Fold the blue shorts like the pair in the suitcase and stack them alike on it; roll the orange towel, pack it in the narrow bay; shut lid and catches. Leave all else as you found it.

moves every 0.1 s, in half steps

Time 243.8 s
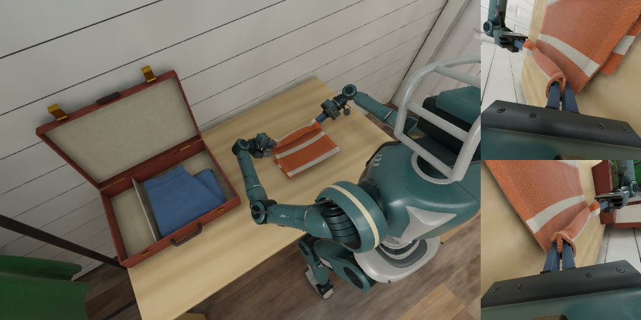C557 R572741451426553459448416486006e660713414 L525742424575552541461584464006e507713330

R501512501508494500500 L499514501506506509500
R501514501511494500500 L499512501506506509500
R500508503511494500500 L497508500506506509510
hold
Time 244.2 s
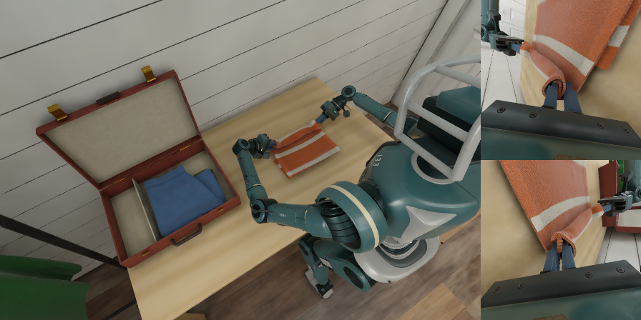C557 R572743451427555460449417478006e660714414 L525744425573555540454583469016e507713331

R500500500503498497505
L500498500499500501495
R500498500500500500506
L500498500500500500506
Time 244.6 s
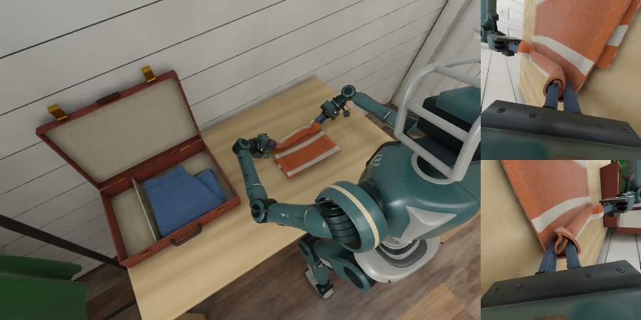C557 R572743451427556460449417478017e660713414 L525744425573556539453583469011e507713331

R500498500 L500498500
hold
hold
hold
hold
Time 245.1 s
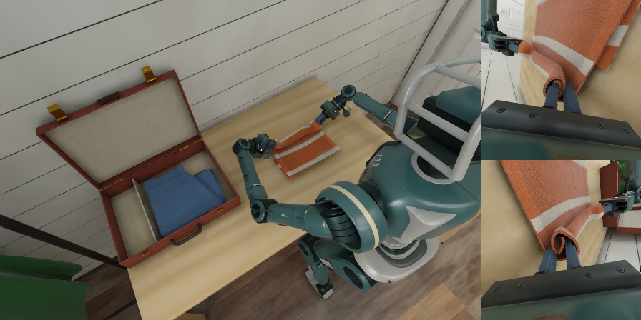C557 R572743451427556460449417478017e660713414 L525744425573556540454583469015e507713331

hold
R501500501
R503500503 L499500499
R506500503 L494500497
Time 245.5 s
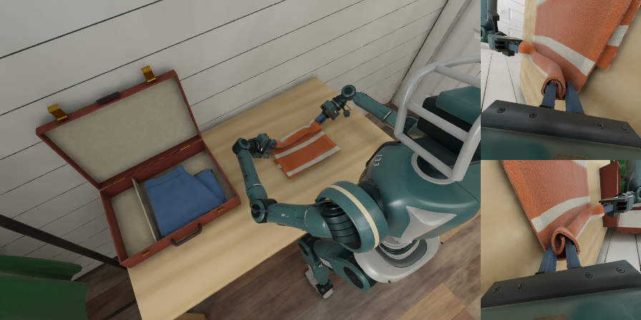C557 R573743451427556460449417478017e660713414 L525744425573556540454583469017e507713331

R510500504 L490500496
R513500507 L487500493
R517500509 L483500491
R518500510 L482500490
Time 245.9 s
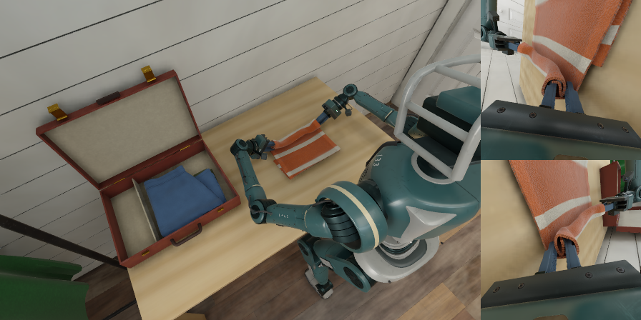C557 R575742452427556460449417478017e661713415 L523744423573556540454583469017e506713330

R520500512 L479500490
R520500512 L478500488
R520500512 L479500487
R521500510 L480500488
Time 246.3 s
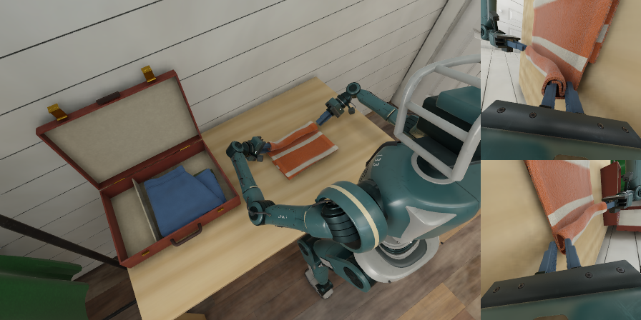C557 R579743455427556460449417478017e663712415 L518744421573556540454583469017e504712329

R518500510 L482500490
R517500509500500500503 L483498491500500500503
R513496507499500499500 L485496493499498499503
R513492507497502497500 L487492493496496499500
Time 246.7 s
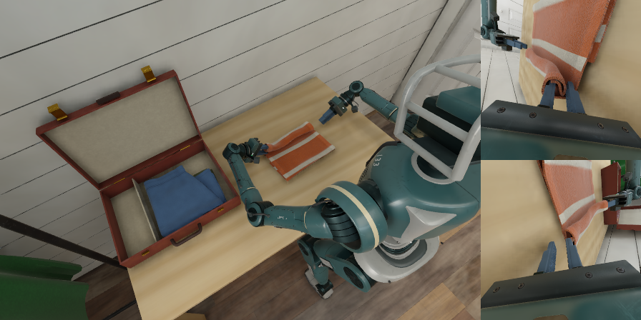C557 R583742457427556460448417478020e664711416 L515743419573556540454583468020e503711328

R511486506494504497500 L489486494494496497500
R511482506494506497504 L492482494494496497504
R508476506494506497500e513488507 L490476496494496497500
R507476504494504497500 L492476494494496497500
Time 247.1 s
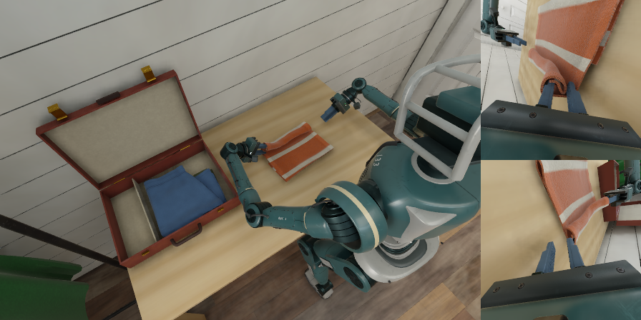C557 R585739458427556460446418483024e666710416 L513740418573556540457582464024e501710327

R506484503 L494484497
R503496500499500499500
hold
hold
hold
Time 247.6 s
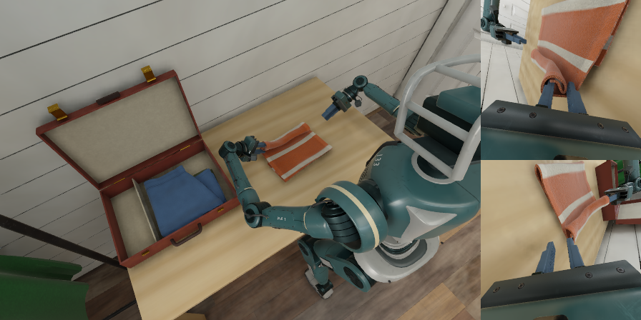C557 R586737458428556460445418485024e667709417 L512738417573556540458582462024e501709326

hold
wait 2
R499498501478518488500
R499496501458534477503
R500496500448540472500
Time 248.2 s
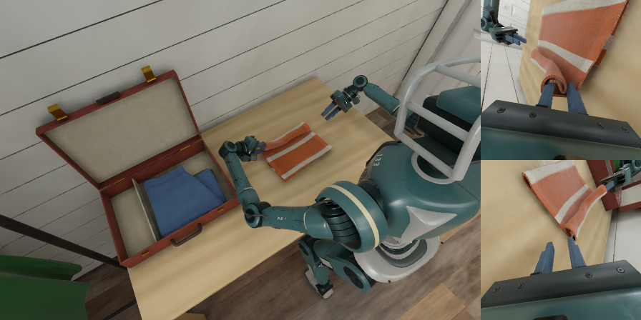C557 R586736458427556460436424509027e667709417 L512738417573556540458582462024e501709326

R500496500447540471500
R497496500447542471500
R496496499447542471504
R497498497447542471500
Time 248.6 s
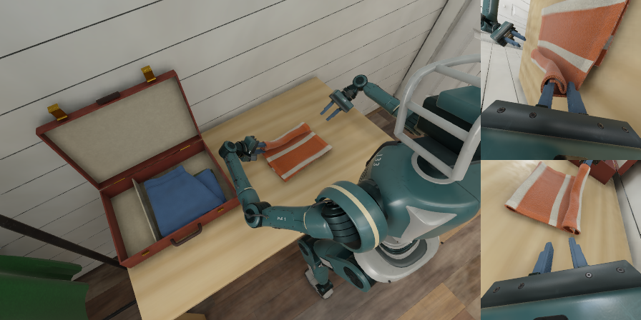C557 R585735458427556460432451555031e667708417 L512738417573556540458582462024e501709326

R499498499447540471500
R497498500448540472500
R496498499448542472504e504496504
R496500499447542471500
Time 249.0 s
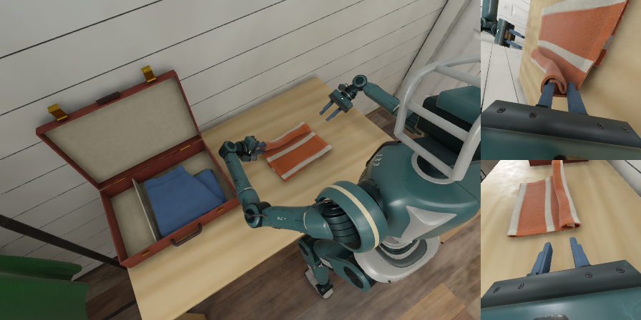C557 R585735458427556460447491584035e667708418 L512738417573556540458582462024e501709326

R497498500447540471500
R496498499447540471500
R494500497447542471503
R494500497447542471500
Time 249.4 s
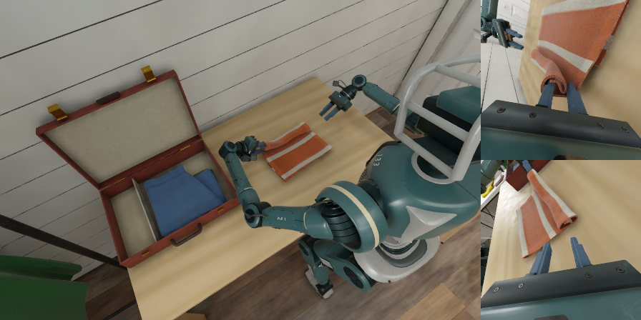C557 R584735458427556460477535591038e667707418 L512738417573556540458582462024e501709326

R496500499447540471500
R496498499448540472500
R494500497448542472505
R494500497447542471500e506496503
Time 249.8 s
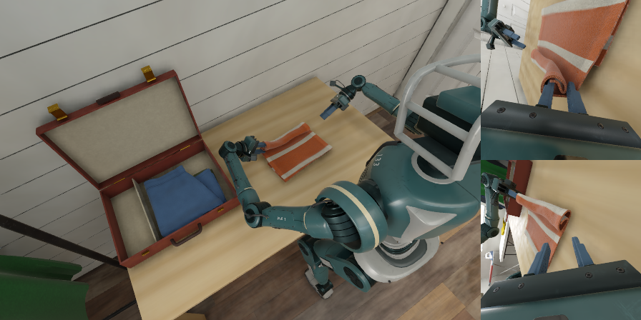C557 R583735457427556460513568572043e667708418 L512738417573556540458582462024e501709326

R494500497445542469503
R496500499447542471500
R494502497447542471503
R494502497445542472500
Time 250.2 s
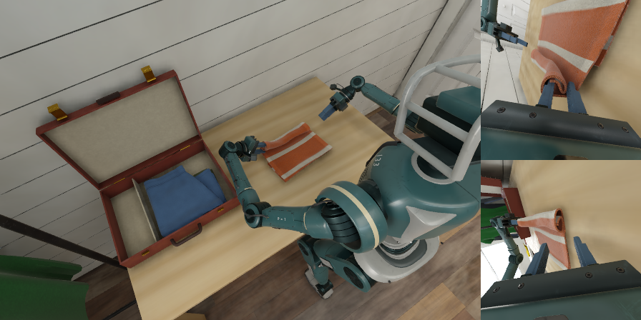C557 R581735456427556460546583533049e667707419 L512738417573556540458582462024e501710326

R492502497445542472503
R492502497445542472500
R492502494447542471503
R492502494445540469500
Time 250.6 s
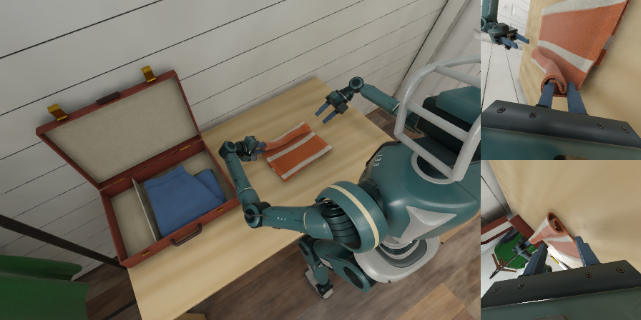C557 R580735456427555460565574484055e667707418 L512738417573556540458582462024e501710326

R490504496444540471504
R487504496445542472500e499496504
R489504494447542471503
R492502494447542471500
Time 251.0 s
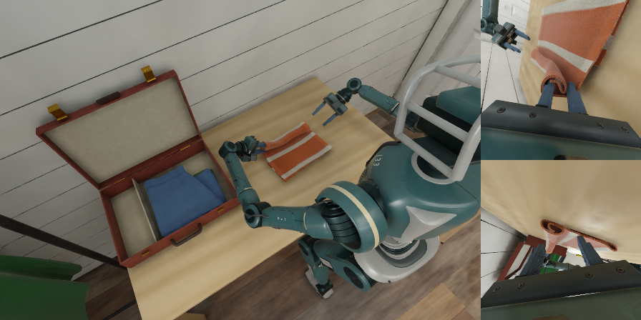C557 R578736455427555460566544439062e666707419 L512738417573556540458582462024e501710326

R489504494444542471503
R489506494444542471500
R489506494447540471503
R487506493447540471500
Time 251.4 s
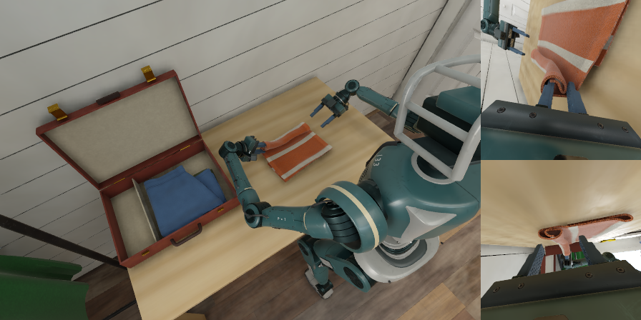C557 R575737453427555460549501413068e665707419 L512738417573556540458582462024e501710326

R487504493448538472500
R492502497466526482500
hold
hold
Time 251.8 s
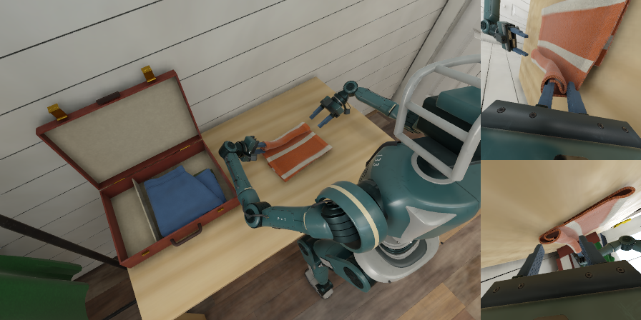C557 R574738453426555460534479408068e664707419 L512738417573556540458582462024e501710326

hold
R480500491504496504495
R461498482508492509500
R452498479510492510494
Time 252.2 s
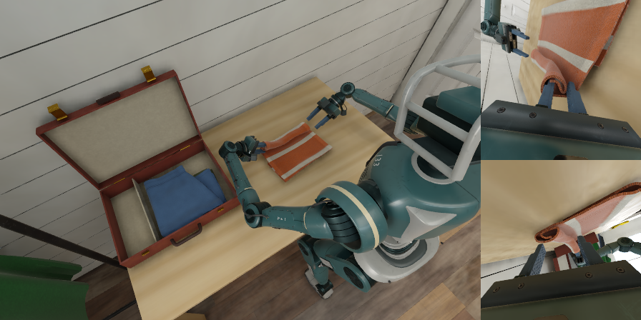C557 R568738450426553459538483409059e662708419 L512738417573556540458582462024e501710326

R456498484511492509500
R462498484511492509496
R466498485510492510500
R475500488510492510495
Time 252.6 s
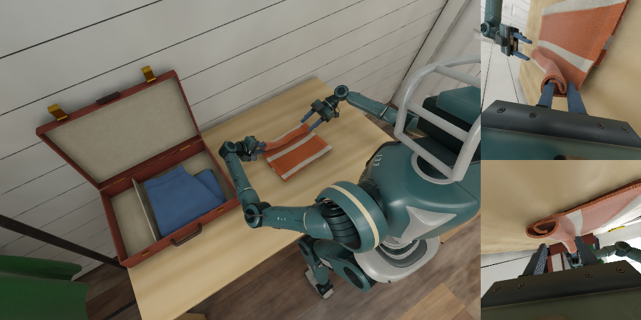C557 R561737447425551459544493411051e657709418 L512738417573556540458582462024e501710326

R483500494508492509500
R489502497506496506500
R493504498503498503500
R499510499503498500500
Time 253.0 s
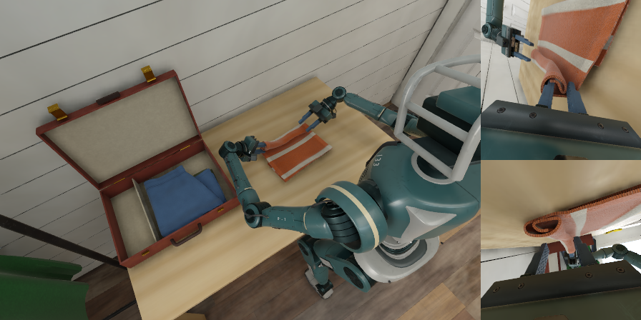C557 R559738447424550458547498412050e655710417 L512738417573556540458582462024e501710326

R499514499503498500500
R497518500
R497520500501500501500
R499522499501500501500
